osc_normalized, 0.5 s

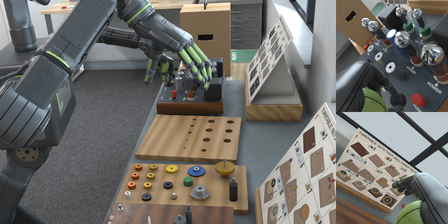R 422 -337 453, 0 0 -100, 97 -26 0, 96, tips 15 -12 123, 21 106 124, 4 106 125, -13 107 122, -28 104 102. L 411 497 139, 1 -1 -100, -48 -88 0, 11, tips 15 -28 124, 16 -63 125, 7 -45 63, -10 -42 56, -22 -42 51. Base. Camera 399 -1087 735, 0 91 -42, 100 -3 -7

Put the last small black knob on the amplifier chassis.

[0.001, 0.003, 0.001, 0.000, 0.000, 0.000, -1.00, 0.000, 0.000, 0.000, 0.000, 0.000, 0.000, 0.000, 0.000, 0.000, 0.000, 0.000, 0.000, 0.000, 0.000, 0.000, -0.096, 0.220, -0.214, -0.001, 0.002, 0.010, 1.00, 0.000, 0.000, 0.000, 0.000, 0.000, 0.000, 0.000, 0.000, 0.000, 0.000, 0.000, 0.000, 0.000, 0.000, 0.000, 0.000, 0.000, 0.000]
